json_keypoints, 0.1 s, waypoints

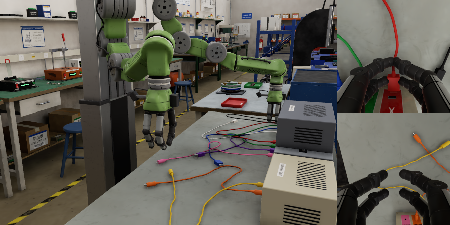R 359 -438 191, 0 0 -100, 0 100 0, 18, tips 18 -17 147, 18 17 147, -18 17 147, -18 -17 147. L 567 404 50, 0 -3 -100, 2 100 -3, 0, tips 18 4 147, 18 -6 147, -18 -15 146, -18 16 145. Base. Camera 723 -1170 487, -40 88 -25, 91 41 -2
{"right": {"points": [358.6, -437.4, 311.2, 358.6, -456.9, 191.3, 358.5, -419.1, 191.1], "thumb": [18.3, -16.8, 146.7], "index": [18.4, 17.1, 146.6], "middle": [-18.4, 17.0, 146.8], "ring": [-18.4, -16.7, 146.7]}, "left": {"points": [567.0, 406.7, 170.4, 567.3, 413.6, 50.2, 566.9, 393.6, 50.7], "thumb": [18.3, 3.7, 146.6], "index": [18.4, -5.7, 146.8], "middle": [-18.4, -15.4, 145.8], "ring": [-18.4, 15.6, 145.4]}, "base": [0.0, 0.0, 0.000]}

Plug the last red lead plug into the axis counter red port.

{"right": {"points": [359.7, -437.9, 310.5, 359.6, -457.8, 190.6, 359.5, -419.1, 190.4], "thumb": [18.7, -17.4, 147.1], "index": [18.4, 17.7, 146.8], "middle": [-18.4, 17.7, 147.3], "ring": [-18.4, -16.6, 146.7]}, "left": {"points": [580.0, 404.0, 169.7, 579.9, 410.9, 49.5, 579.6, 390.9, 50.0], "thumb": [18.3, -27.8, 124.0], "index": [18.4, 37.4, 112.1], "middle": [-18.4, 27.2, 117.6], "ring": [-18.4, -26.0, 118.1]}, "base": [0.1, -0.3, 0.000]}
